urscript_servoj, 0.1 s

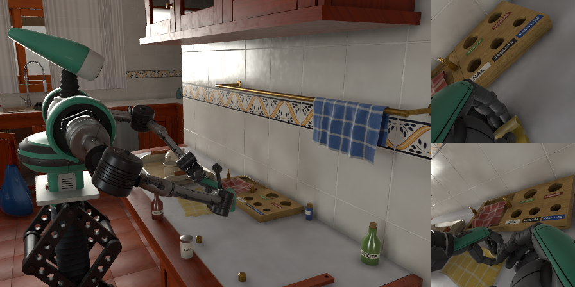R joints 21 82 -45 96 165 -46 -26, 417 -270 122, -20 91 -37, 98 18 -9, 31, tips 15 24 125, 21 70 125, 4 70 125, -12 70 122, -28 73 109. L joints 85 -1 -112 77 47 -60 90, 492 -135 14, -1 -1 -100, -99 15 1, 12, tips 16 -36 122, 21 -62 124, 4 -65 124, -13 -63 122, -27 -65 109. Torso joints 333. Base. Camera -90 -1316 591, 43 87 -23, 89 -45 -1
servoj([0.3613, 1.4356, -0.7874, 1.6748, 2.8788, -0.8073, -0.4532]) # right
rq_move(172) # right
set_thumb([0.015, 0.024, 0.125]) # right
set_index([0.021, 0.070, 0.125]) # right
set_middle([0.004, 0.070, 0.125]) # right
set_ring([-0.012, 0.070, 0.122]) # right
set_little([-0.028, 0.073, 0.109]) # right
servoj([1.4850, -0.0142, -1.9508, 1.3436, 0.8209, -1.0515, 1.5682]) # left
rq_move(222) # left
set_thumb([0.016, -0.036, 0.122]) # left
set_index([0.021, -0.062, 0.124]) # left
set_middle([0.004, -0.065, 0.124]) # left
set_ring([-0.013, -0.063, 0.122]) # left
set_little([-0.027, -0.065, 0.109]) # left
set_torso([0.333])
set_base([0.000, 0.000, 0.0000])

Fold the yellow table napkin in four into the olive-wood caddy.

servoj([0.3610, 1.4366, -0.7872, 1.6755, 2.8797, -0.8073, -0.4536]) # right
rq_move(171) # right
servoj([1.4837, -0.0102, -1.9535, 1.3584, 0.8134, -1.0582, 1.5805]) # left
rq_move(255) # left
set_thumb([0.019, -0.066, 0.108]) # left
set_index([0.020, -0.046, 0.118]) # left
set_middle([0.004, -0.056, 0.121]) # left
set_ring([-0.013, -0.061, 0.122]) # left
set_little([-0.027, -0.062, 0.109]) # left
set_base([0.000, 0.000, -0.0001])
